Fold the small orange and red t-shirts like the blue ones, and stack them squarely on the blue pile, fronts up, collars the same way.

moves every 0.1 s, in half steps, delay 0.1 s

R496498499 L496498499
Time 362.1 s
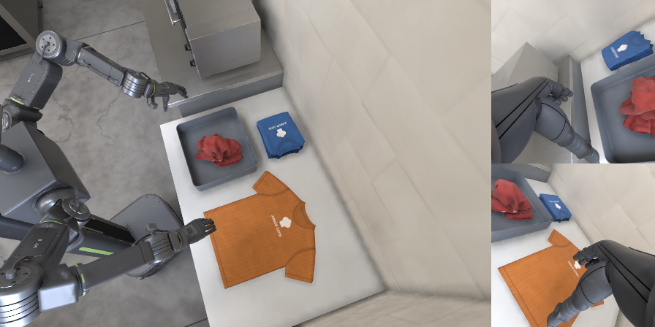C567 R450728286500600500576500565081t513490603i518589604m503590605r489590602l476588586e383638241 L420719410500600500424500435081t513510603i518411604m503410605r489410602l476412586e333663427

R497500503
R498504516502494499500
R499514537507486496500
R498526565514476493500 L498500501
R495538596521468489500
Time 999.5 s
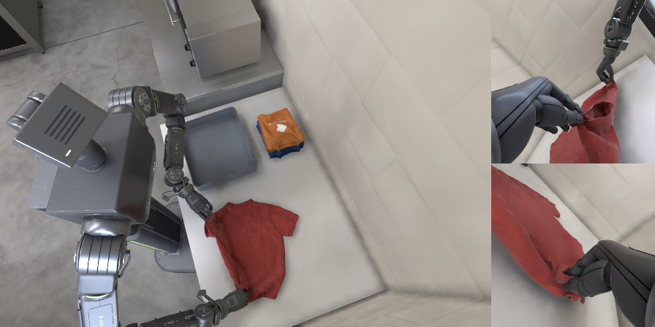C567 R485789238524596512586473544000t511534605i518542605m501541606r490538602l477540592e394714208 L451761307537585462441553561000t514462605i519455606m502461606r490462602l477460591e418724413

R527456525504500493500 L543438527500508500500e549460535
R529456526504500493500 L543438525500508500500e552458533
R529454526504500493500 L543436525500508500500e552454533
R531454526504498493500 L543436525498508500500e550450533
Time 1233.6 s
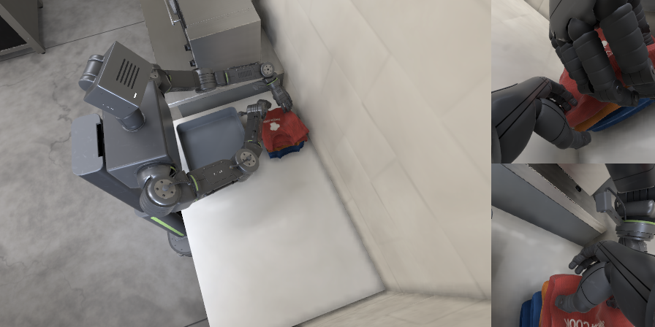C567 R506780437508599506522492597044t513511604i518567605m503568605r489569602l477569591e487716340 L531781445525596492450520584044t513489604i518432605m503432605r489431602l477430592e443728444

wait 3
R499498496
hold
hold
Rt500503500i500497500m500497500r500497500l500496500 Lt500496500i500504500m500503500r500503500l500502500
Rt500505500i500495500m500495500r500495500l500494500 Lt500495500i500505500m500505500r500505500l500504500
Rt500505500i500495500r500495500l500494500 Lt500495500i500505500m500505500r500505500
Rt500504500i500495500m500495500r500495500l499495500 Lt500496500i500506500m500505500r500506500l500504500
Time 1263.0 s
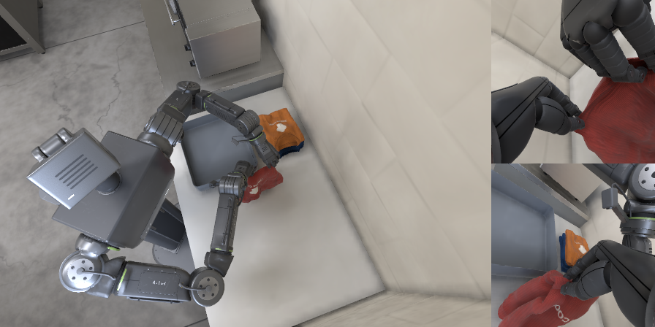C567 R486745343508600506522492597002t512528606i518543606m502543606r489541603l476540592e463705245 L512745352524597492450519584000t512469605i517458606m502460606r489462602l477460591e432718418

R500534465498500501500 L501534463
R503532464 L501532463
R503532462498500501500 L503530462500500502500
R506530460 L506528460500500502500
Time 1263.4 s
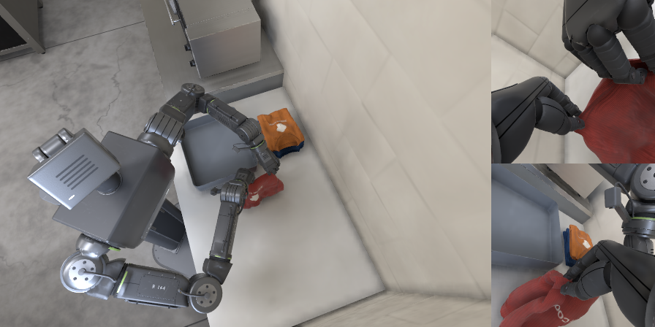C567 R487750337507600505522493597002t512528606i518543606m502543606r489541603l476540592e461709241 L513750347522597492449518584000t512469605i517458606m502460606r489462602l477460591e435719416

R508528461500500502500 L508528461501500504500
R510528459 L510528459
R510528459 L510528461
R510530459 L510530461500500502500
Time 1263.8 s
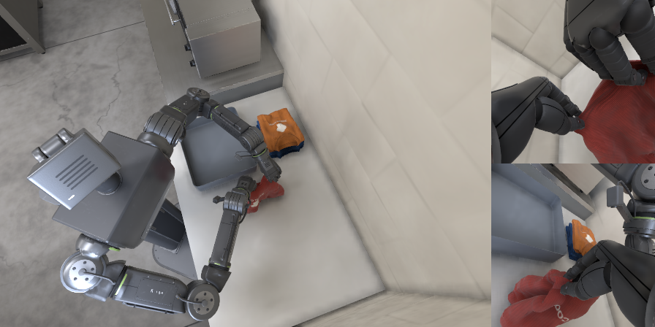C567 R488755331506600505522494597002t512528606i518543606m502543606r489541603l476540592e459711236 L514755341520598493449517584000t512469605i517458606m502460606r489462602l477460591e439723413

R507530463498500501500 L508530461500500502500
R507532463 L507530463499500504500
R507532465 L509530463
R507532465 L509532465
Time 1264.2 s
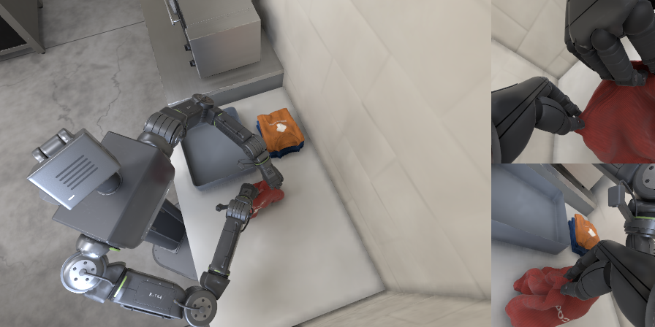C567 R490760325505600504522495597002t512528606i518543606m502543606r489541603l476540592e457712232 L516760335518598493448516584000t512469605i517458606m502460606r489462602l477460591e443727409

R509534463 L509532463500500502500
R509534463 L507534463
R509534463 L509532465500502502500
R509534465500500502500 L509534465
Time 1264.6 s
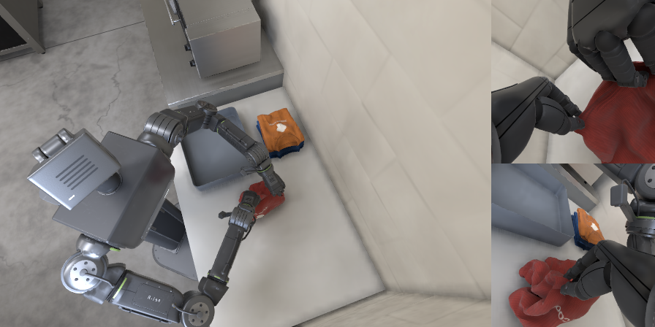C567 R492766319505600504522495597002t512528606i518543606m502543606r489541603l476540592e454714228 L518766329517598492448515584000t512469605i517458606m502460606r489462602l477460591e446733403

R508534467 L508532467501500502500
R508534467 L508532467501500502500
R506534467 L506534467501500504500
R507536465498500500500 L509534465
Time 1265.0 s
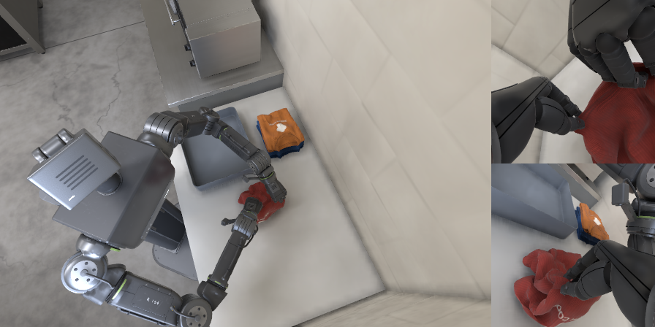C567 R493771315504600504522496597002t512528606i518543606m502543606r489541603l476540592e453715227 L519771324515599493448514584000t512469605i517458606m502460606r489462602l477460591e448735399

R507536465 L509534465499500504500
R509536465498500501500 L509534465499500504500e510526457
R508534467 L508534467501500504500
R508534467 L508534467501500504500
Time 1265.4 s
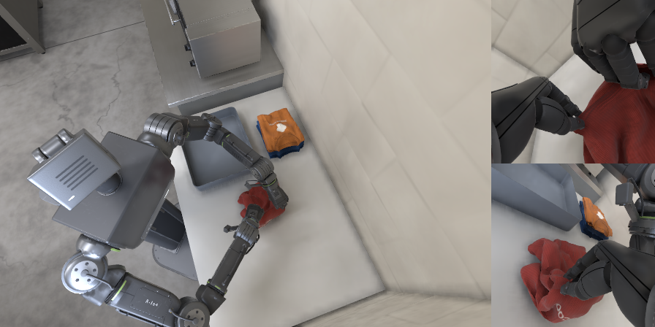C567 R495777310504600503522496598002t512528606i518543606m502543606r489541603l476540592e451717225 L521776319513599492448513584000t512469605i517458606m502460606r489462602l477460591e450739393

R508534467 L508534467501500504500
R508536467498502501500 L510536467499500504500
R508536469 L508536467499500504500
R508536469497500503500 L510536469501500506500
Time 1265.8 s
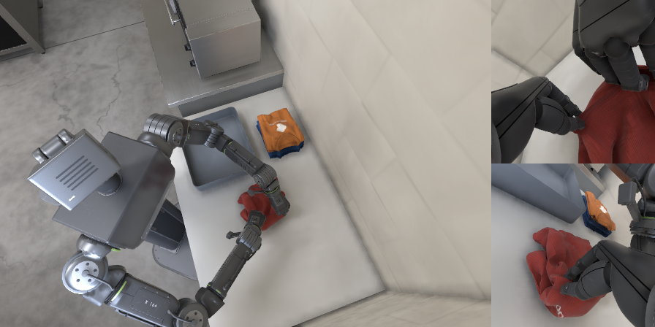C567 R496782305503600502522497597002t512528606i518543606m502543606r489541603l476540592e449718224 L523782314510599492448512584000t512469605i517458606m502460606r489462602l477460591e451742387

R508536469497500503500 L508536469501500506500
R510536469497500503500 L509534471501500506500
R507532473 L507530473501500506500
R505524479498500501500 L505522479
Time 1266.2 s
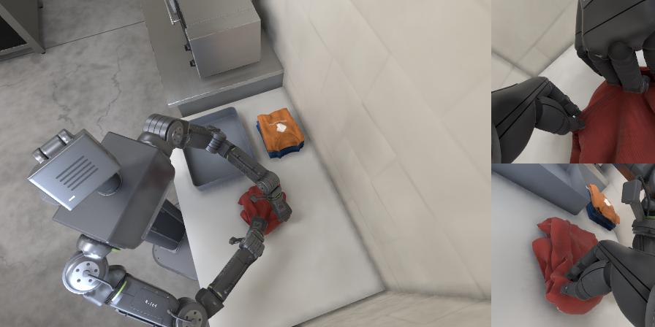C567 R498788300501600501522499598002t512528606i518543606m502543606r489541603l477540592e448720224 L524788310507600493447510585000t512469605i517458606m502460606r489462602l477460591e454744382

L503512486
R499506494
L499502498
hold
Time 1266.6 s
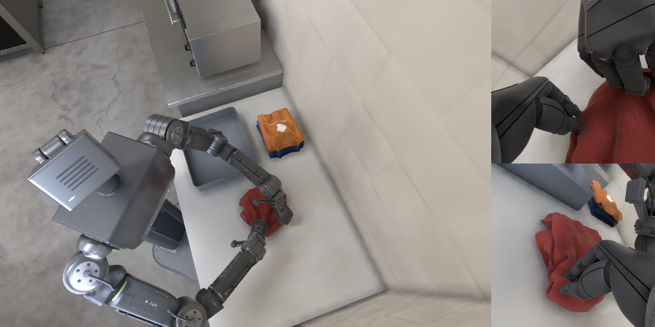C567 R499791298500600500522500598002t512528606i518543606m502543606r489541603l477540592e448721224 L525791307505600493447509585000t512469605i517458606m502460606r489462602l477460591e455744379

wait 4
R497498497
R497500495 L499498498
hold
hold
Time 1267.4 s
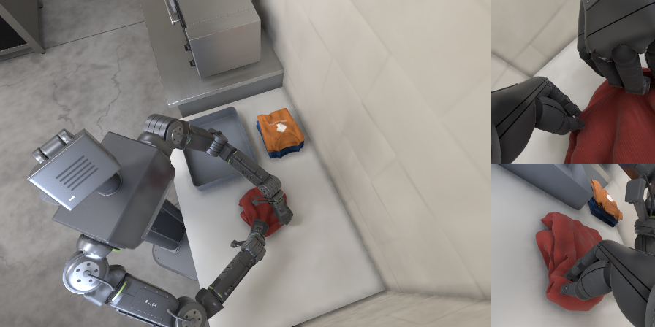C567 R498791298500600500522500598002t512528606i518543606m502543606r489541603l477540592e448721224 L525791307505600493447509585000t512469605i517458606m502460606r489462602l477460591e455744378

hold
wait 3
Rt503526490i499487495m502495497r500500499l500502500 Lt503477490i499512495m502505497r500498500l499498501
Rt501511495i500501499m501506499r500508500l498509501 Lt501492496i501499499m501494499r499492501l497490502
Rt501493498i501516500m501516499r500516500l499522501 Lt501510499i502484501m500483500r500478501l499478501
